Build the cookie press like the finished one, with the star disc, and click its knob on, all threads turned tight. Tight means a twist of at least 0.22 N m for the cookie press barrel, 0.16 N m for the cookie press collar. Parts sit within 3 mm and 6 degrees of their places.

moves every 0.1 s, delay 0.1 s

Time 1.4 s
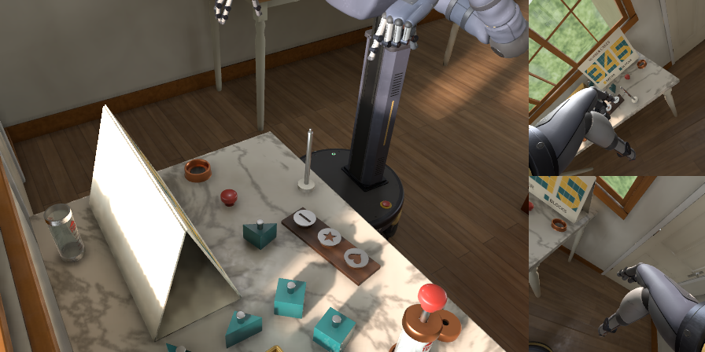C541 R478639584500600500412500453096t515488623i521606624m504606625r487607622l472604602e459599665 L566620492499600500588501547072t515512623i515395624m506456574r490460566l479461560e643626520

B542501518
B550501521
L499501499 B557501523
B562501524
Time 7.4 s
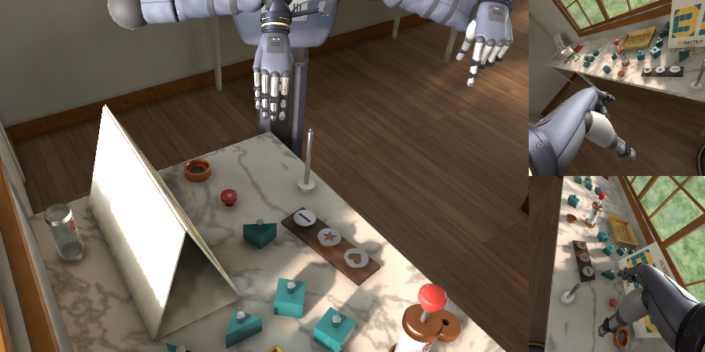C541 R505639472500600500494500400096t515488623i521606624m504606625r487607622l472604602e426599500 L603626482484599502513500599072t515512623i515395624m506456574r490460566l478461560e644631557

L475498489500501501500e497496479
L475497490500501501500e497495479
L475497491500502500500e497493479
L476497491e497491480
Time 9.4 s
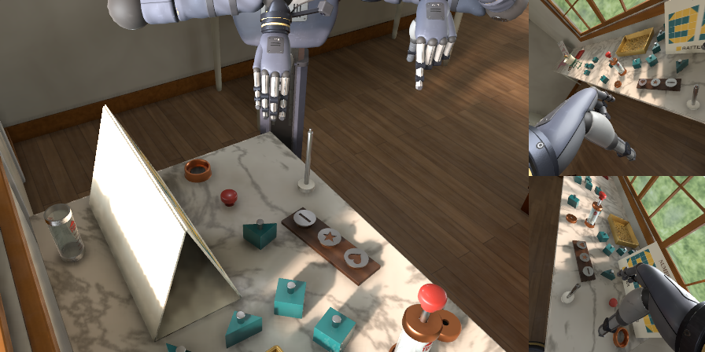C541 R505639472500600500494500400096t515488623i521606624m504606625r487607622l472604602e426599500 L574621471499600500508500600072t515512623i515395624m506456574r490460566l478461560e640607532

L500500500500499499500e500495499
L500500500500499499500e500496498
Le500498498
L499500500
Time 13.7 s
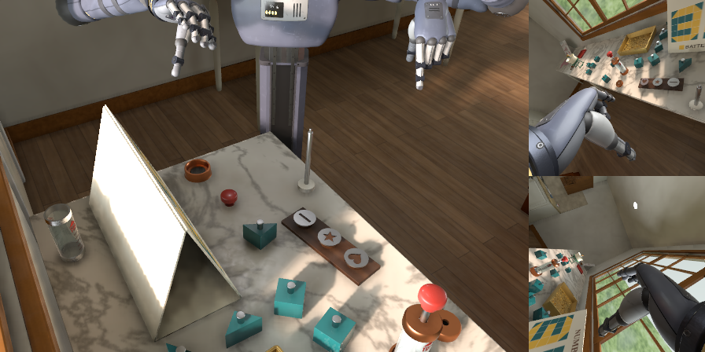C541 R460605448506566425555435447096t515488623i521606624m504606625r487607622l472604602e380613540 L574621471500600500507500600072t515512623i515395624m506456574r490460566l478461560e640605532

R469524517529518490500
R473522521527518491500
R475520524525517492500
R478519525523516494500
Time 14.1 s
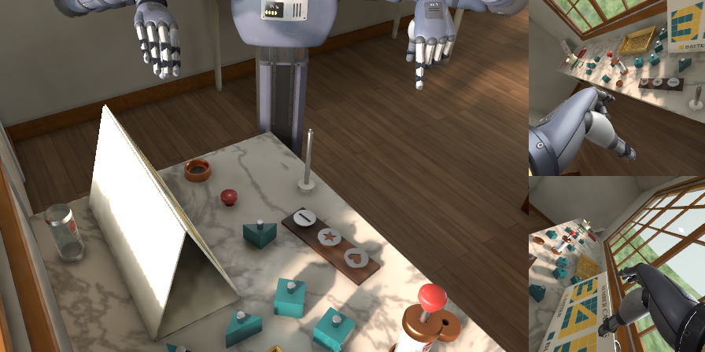C541 R448615458502590456528457414096t515488623i521606624m504606625r487607622l472604602e378610545 L574621471500600500507500600072t515512623i515395624m506456574r490460566l478461560e640605532

R480516526521514495500
R483513526518513497500
R484510525516512498500
R486507523514510499500
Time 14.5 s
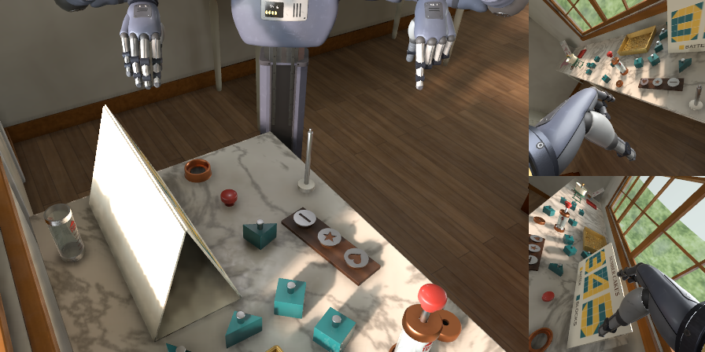C541 R440622470502598482508481402096t515488623i521606624m504606625r487607622l472604602e377608548 L574621471500600500507500600072t515512623i515395624m506456574r490460566l478461560e640605532

R488505520512509500500
R490504517510507501500
R492503514508505501500
R494502511505504501500
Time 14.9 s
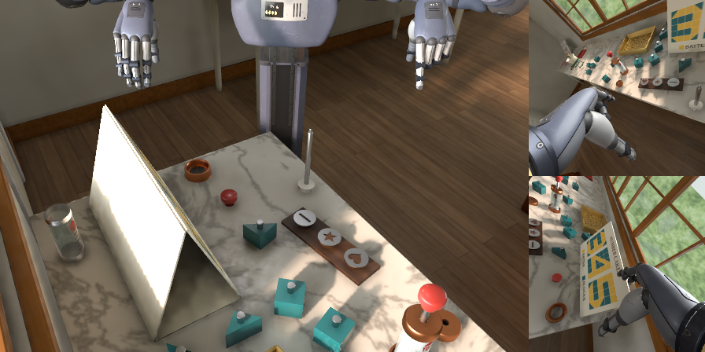C541 R435624478500600497497497400096t515488623i521606624m504606625r487607622l472604602e376607550 L574621471500600500507500600072t515512623i515395624m506456574r490460566l478461560e640605532

R496501508504503500500
R498501505
R499500502501501500500
hold
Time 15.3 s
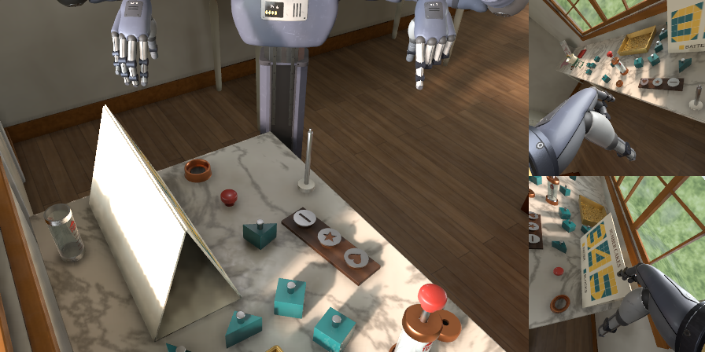C541 R434624481500600500493500400096t515488623i521606624m504606625r487607622l472604602e376606551 L574621471500600500507500600072t515512623i515395624m506456574r490460566l478461560e640605532

hold
L499501499t500499500i500503501
L494508493t500491502i500514502
L488518486t500489501i500516499
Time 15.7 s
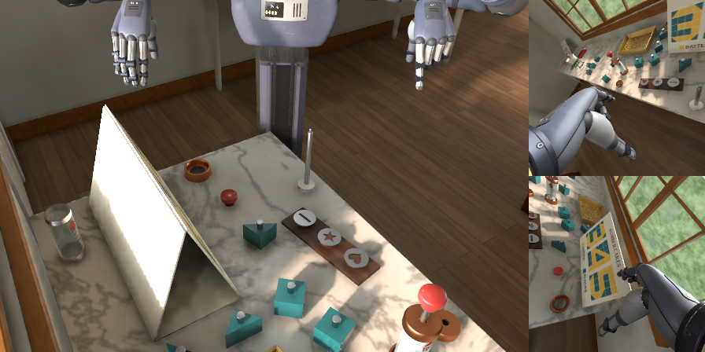C541 R434624481500600500493500400096t515488623i521606624m504606625r487607622l472604602e376606550 L573622470500600500507500600067t515510624i515399625m506456574r490460566l478461560e640605531

L482527479t500486500i500514496
R500501499 L478532474t500488495i500511487
L476535471t500489490i500510485
L475536471t500488484i499503492
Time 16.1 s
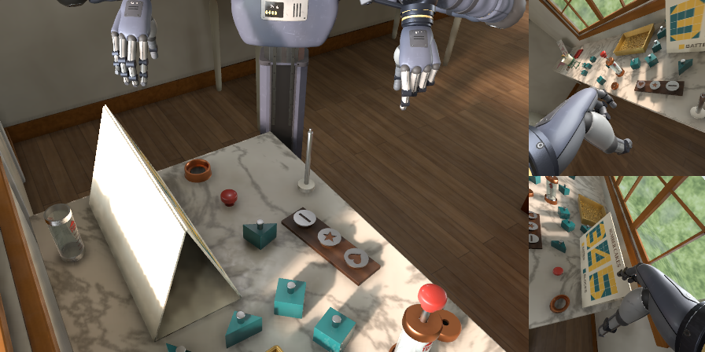C541 R434624480500600500493500400096t515488623i521606624m504606625r487607622l472604602e376606550 L564635460500600501507499600040t515493620i516419614m506456574r490460566l478461560e634611522

L475537471t501492489i500501497
L475537471t500492501i502508496m500500498r500499499l500500498
L475537470t500501501i501502497m500501500r500499500l500500499
L475536470t499498498i500502500e477515480
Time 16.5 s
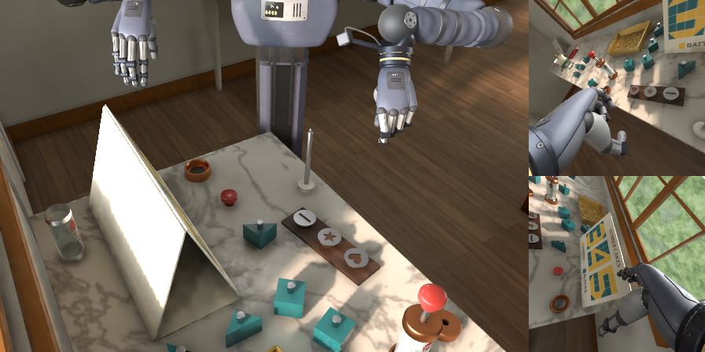C541 R434624480500600500493500400096t515488623i521606624m504606625r487607622l472604602e376607550 L553651447500600501507499600028t516484614i517425608m506456573r490460565l478461559e624619512

L476536471t500502494i499496500m500500501r500500501e475515481
L476536471e473517482
L475536470t500501498e470516482
L475536470e469515483
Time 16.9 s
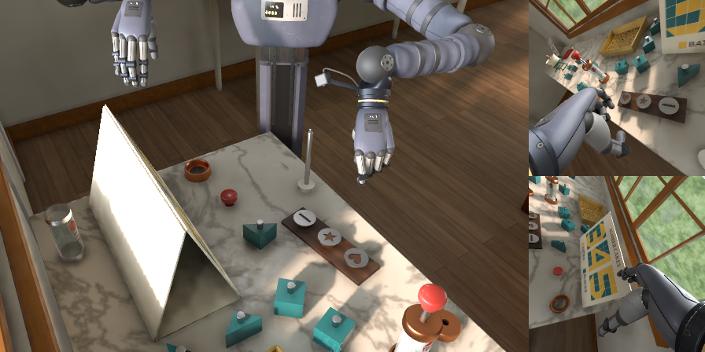C541 R434624480500600500493500400096t515488623i521606624m504606625r487607622l472604602e376606550 L542667435500600501507499600031t516485608i516421608m506456574r490460566l478461559e612625504

L476535471
L478533474499499500500
L483526479
L487519484
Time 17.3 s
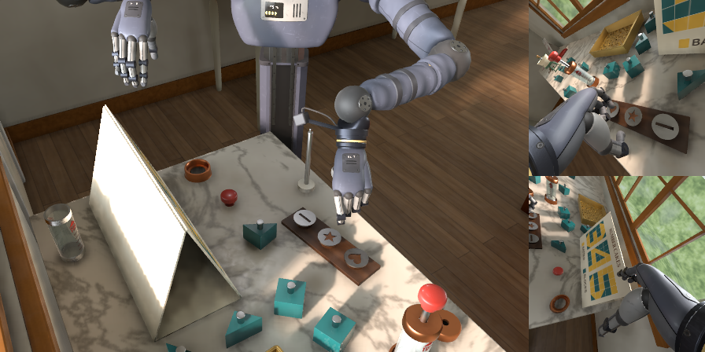C541 R434624480500600500493500400096t515488623i521606624m504606625r487607622l472604602e376607550 L533681424500600501506499600031t516485608i516421608m506456574r490460566l478461559e599631498

L493510491
hold
hold
hold
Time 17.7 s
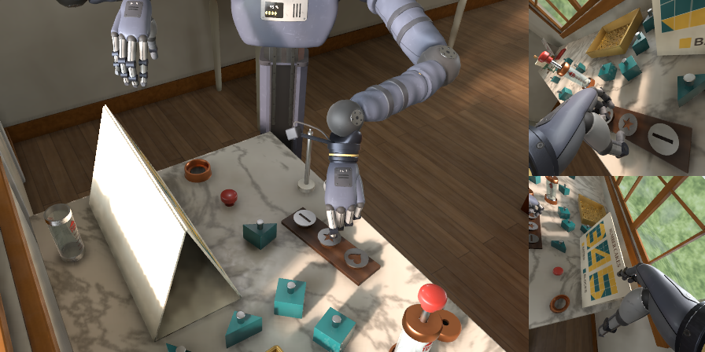C541 R434624480500600500493500400096t515488623i521606624m504606625r487607622l472604602e376607550 L531683421500600500506500600031t516485608i516421608m506456574r490460566l478461559e596633497

hold
hold
L501509501
L501519502
L501524502
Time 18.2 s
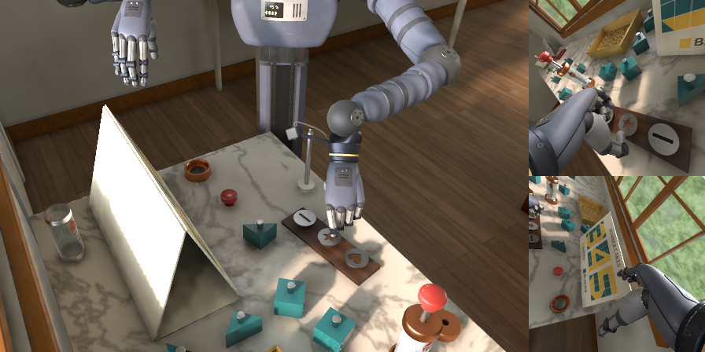C541 R434624480500600500493500400096t515488623i521606624m504606625r487607622l472604602e376607550 L531686422500600500506500600031t516485608i516421608m506456574r490460566l478461559e596634498

L500522501
L500517501
L499512501
L500506500
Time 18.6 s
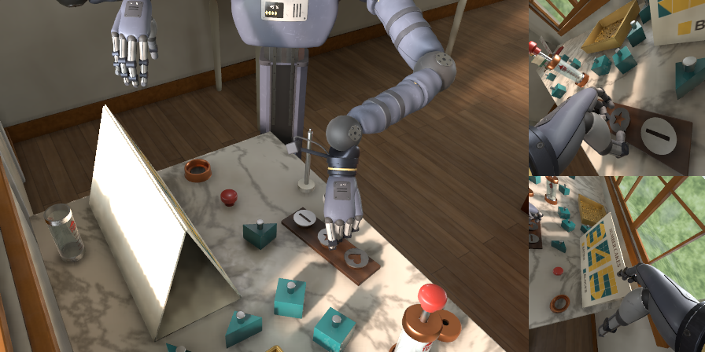C541 R434624480500600500493500400096t515488623i521606624m504606625r487607622l472604602e376607550 L531694422500600500506500600031t516485608i516421608m506456574r490460566l478461559e595638499

Le500497499
hold
hold
hold
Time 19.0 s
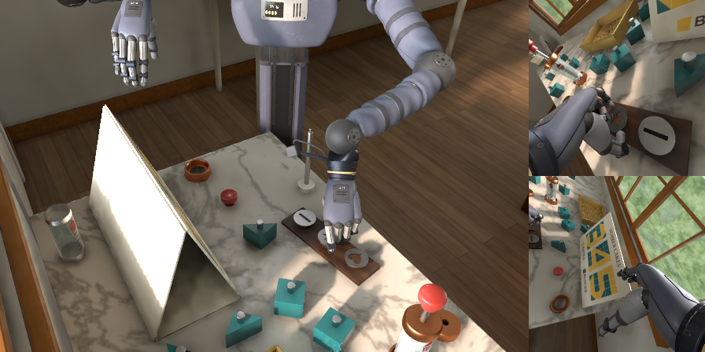C541 R434624480500600500493500400096t515488623i521606624m504606625r487607622l472604602e376606550 L531695422500600500506500600031t516485608i516421608m506456574r490460566l478461559e595637499

Lt501496499i501505500
hold
Li500500499
Lt500499500i500501499
Lt499498500i500502499m500500497r500500497l501499498
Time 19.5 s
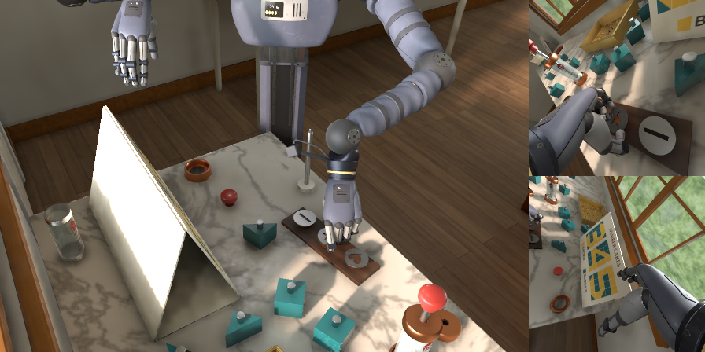C541 R434624480500600500493500400096t515488623i521606624m504606625r487607622l472604602e376606550 L531695422500600500506500600027t516482607i516423608m506456574r490460566l478461559e595637499

hold
Lt500497499i500504499m500500497r500500497l501499497
Lm500500497r500500497
L500500500m500500497r500500497l500500498
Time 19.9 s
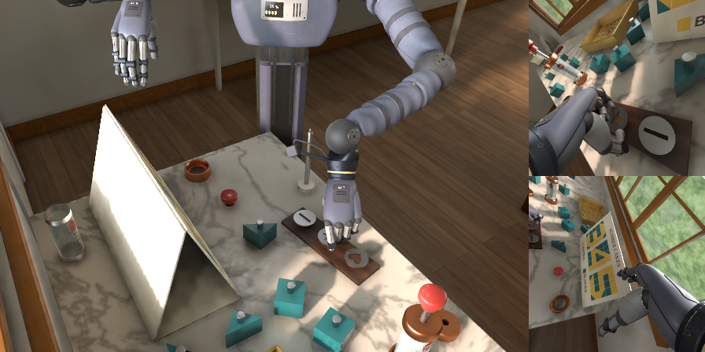C541 R434624480500600500493500400096t515488623i521606624m504606625r487607622l472604602e376607550 L531695422500600500506500600027t516482607i516424607m506456571r490460563l479460556e595637499

L500499500m500500497r500500497l500500498
Lm500500497r500499498
L500498500
L500497500
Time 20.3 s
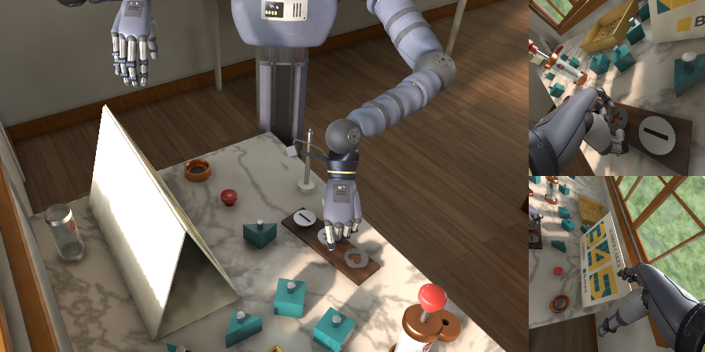C541 R434624480500600500493500400096t515488623i521606624m504606625r487607622l472604602e376607550 L531695422500600500506500600027t516482607i516424607m506456567r490459560l479460554e595637499

L500496500
L500495500
L500493500
L500491501
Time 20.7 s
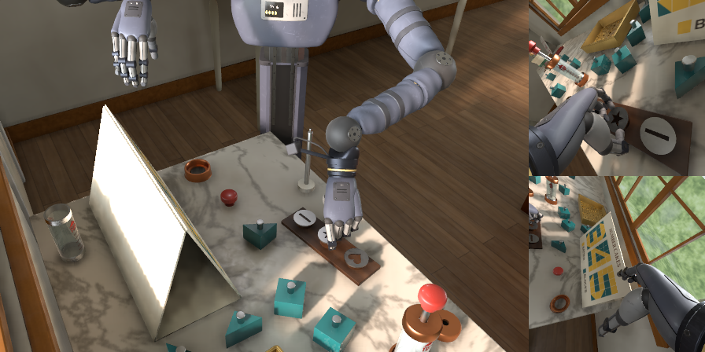C541 R434624480500600500493500400096t515488623i521606624m504606625r487607622l472604602e376606550 L531693422500600500506500600027t516482607i516424607m506456567r490459560l479460554e595636499

L498489502
L489490508
L475491518
L463493528
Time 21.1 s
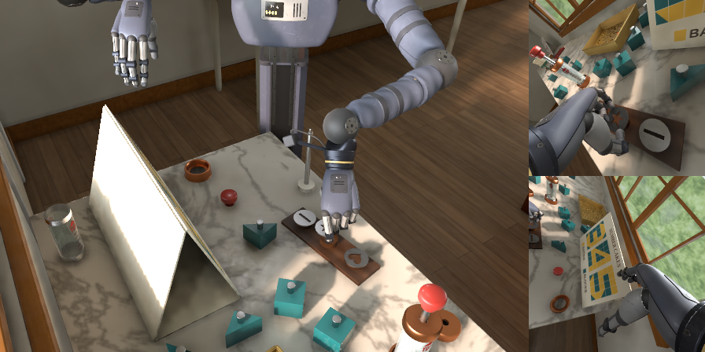C541 R434624480500600500493500400096t515488623i521606624m504606625r487607622l472604602e376606550 L526689426500600500506500600027t516482607i516424607m506456567r490459560l479460554e594636498

L458494532e482503495
L456495533e478503494
L456495532e475503494
L457495532
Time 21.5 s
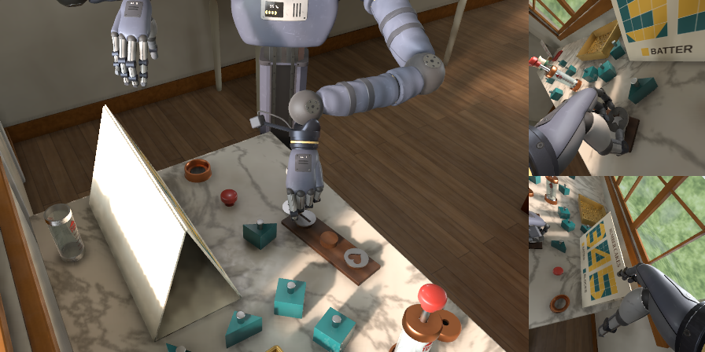C541 R434624480500600500493500400096t515488623i521606624m504606625r487607622l472604602e376607550 L508686440500600500506500600027t516482607i516424607m506456567r490459560l479460554e585637496

L457495532
L457495533
L457495533
L457496533e463501498
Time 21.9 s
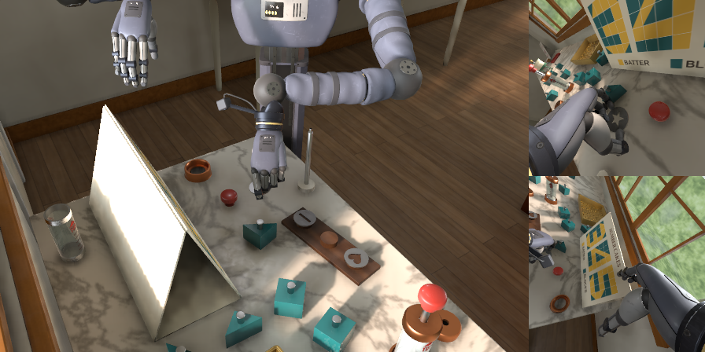C541 R434624480500600500493500400096t515488623i521606624m504606625r487607622l472604602e376606550 L490684454500600500506500600027t516482607i516424607m506456567r490459560l479460554e571640495

L456498533
L456500532
L457503533e459498504
L458504532e460491503
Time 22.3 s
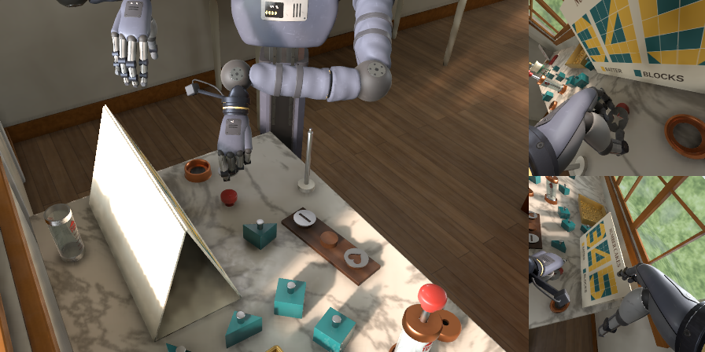C541 R434624480500600500493500400096t515488623i521606624m504606625r487607622l472604602e376607550 L471684468500600500506500600027t516482607i516424607m506456567r490459560l479460554e554640496

L460505530e460495507
L465507526e465502511
L472506521e472503511
L483504513
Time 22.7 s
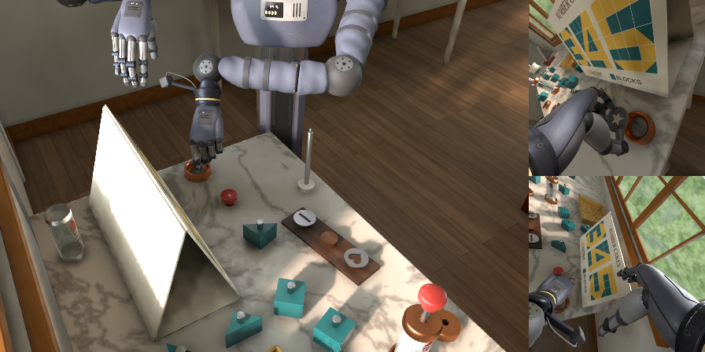C541 R434624480500600500493500400096t515488623i521606624m504606625r487607622l472604602e376607550 L456687480500600500506500600027t516482607i516424607m506456567r490459560l479460554e538639500

L493502506
hold
hold
hold
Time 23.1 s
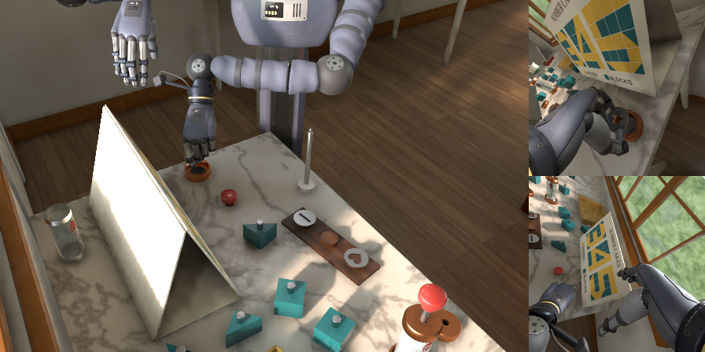C541 R434624480500600500493500400096t515488623i521606624m504606625r487607622l472604602e376607550 L454688481500600500506500600027t516482607i516424607m506456567r490459560l479460554e537640501

hold
L501507501
L502515502
L503517502
L502514501
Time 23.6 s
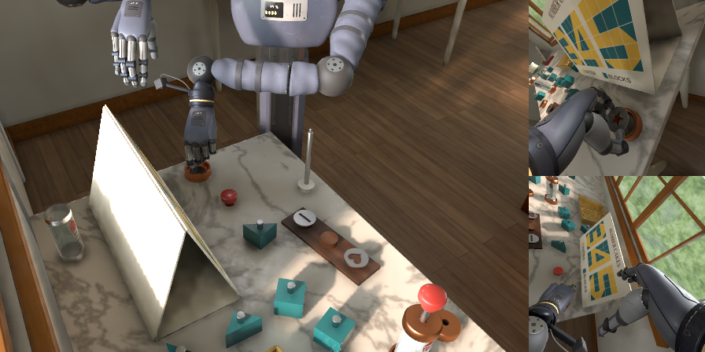C541 R434624480500600500493500400096t515488623i521606624m504606625r487607622l472604602e376607550 L454692482500600500506500600027t516482607i516424607m506456567r490459560l479460554e537642502

L501508501
L500503501
hold
hold
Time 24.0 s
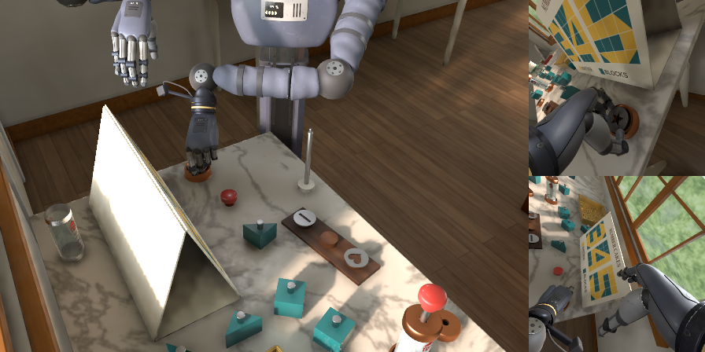C541 R434624480500600500493500400096t515488623i521606624m504606625r487607622l472604602e376607550 L455695482500600500506500600027t516482607i516424607m506456567r490459560l479460554e537643502

Li500503500r500499499l500499499
Lt500499500i500501500r500500499l500500499
Lt500501500i500499500r500501500l500501500
Lt500502500i500498500r500501501l500501501
Ll500500501
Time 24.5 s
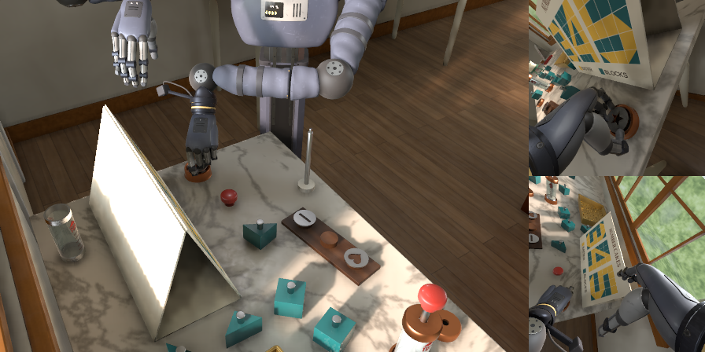C541 R434624480500600500493500400096t515488623i521606624m504606625r487607622l472604602e376607550 L455695482500600500506500600027t516482607i516423608m506456567r490459559l478460554e537643502

Lt500502501m500500503r500500502l500500502
Lm500500505l501501502
Lm500500506r500500502l501501503
L500498500r500500502
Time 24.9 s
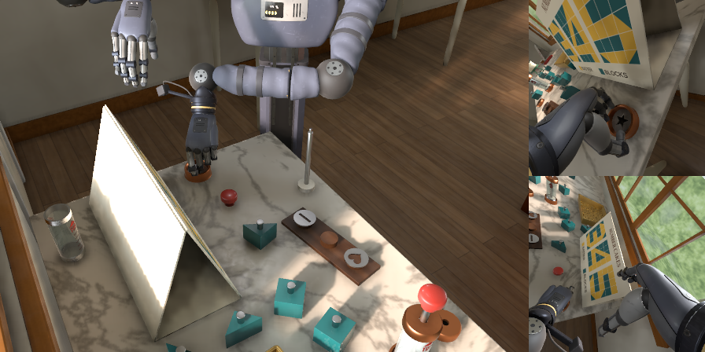C541 R434624480500600500493500400096t515488623i521606624m504606625r487607622l472604602e376607550 L455695482500600500506500600030t516484607i516422608m506456570r490460562l479461556e537643502

L500487500m500500503r500500502l500500502
L500474500r500500502l500500502
L500468500r500500502e499484492
L501469500r500500502
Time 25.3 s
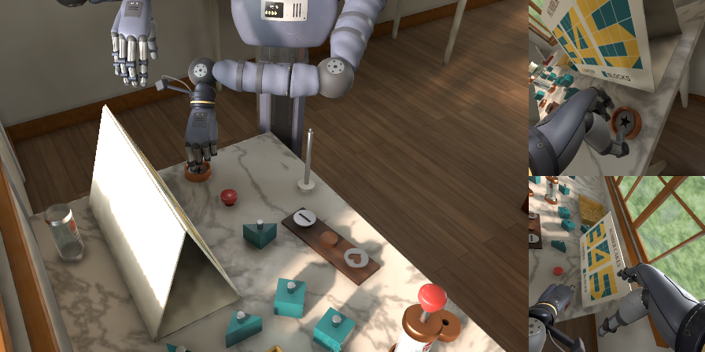C541 R434624480500600500493500400096t515488623i521606624m504606625r487607622l472604602e376607550 L455687482500600500506500600030t516484608i516422608m506456574r490460564l479461559e537640500

L500480500
L500493500
hold
hold
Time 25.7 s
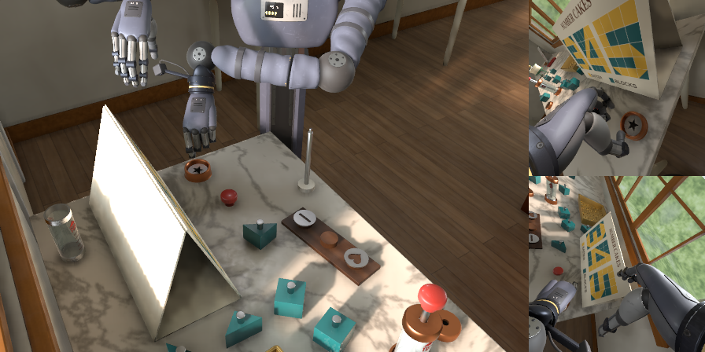C541 R434624480500600500493500400096t515488623i521606624m504606625r487607622l472604602e376607550 L455681482500600500506500600030t516484608i516422608m506456574r490460566l479461559e537637499

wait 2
Ri501500500r500492501l500499501
Ri502500500m501500500r500462496l502480507
Rm502500500r502437471l505448499
Ri502500500m502500500r502445450l507437472
Rr502472451l505457452
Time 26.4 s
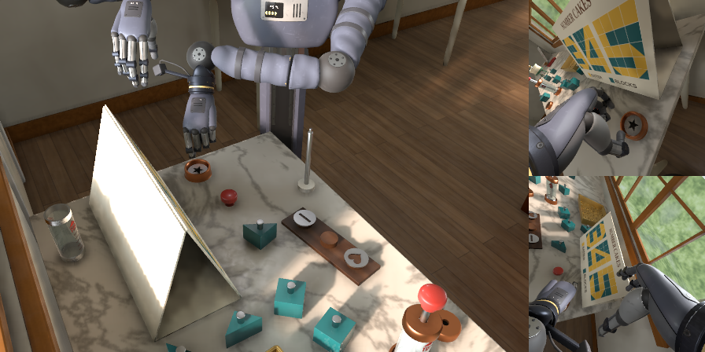C541 R434624480500600500493500400096t515488623i523606624m505606625r488554607l475568608e376607550 L455681482500600500506500600030t516484608i516422608m506456574r490460566l479461559e537637499

Rr501494471
Rl500500481
Rr500501497
Rr500501499l501500498 Lt500501501i500499502m500500501
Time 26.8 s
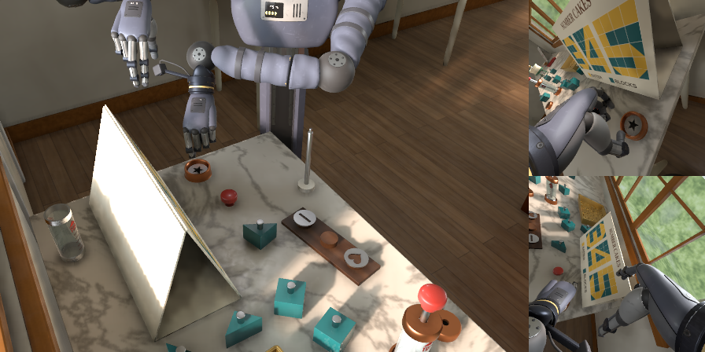C541 R434624480500600500493500400096t515488623i524605624m506606625r490540567l478539561e376607550 L455681482500600500506500600030t516484608i516422608m506456574r490460566l479461559e537637499

Lt501505508i500493510m499499512
Lt501513514i502483516m499487533
Rl500500499 Lt499522514i504477513m499456547
Lt499522508i507482506m501442538
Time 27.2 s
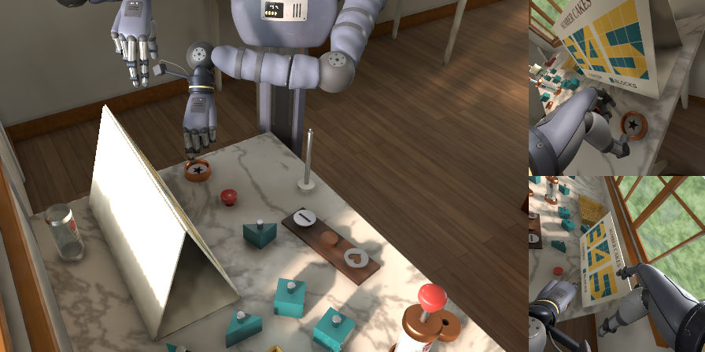C541 R434624480500600500493500400096t515488623i524605624m506606625r490541567l479539560e376607550 L455681482500600500506500600058t517497621i517404623m505445607r490460566l479461559e537637499

Lt499514502i504493501
Lt499506499i504497500m501473502
Lt499502499
hold
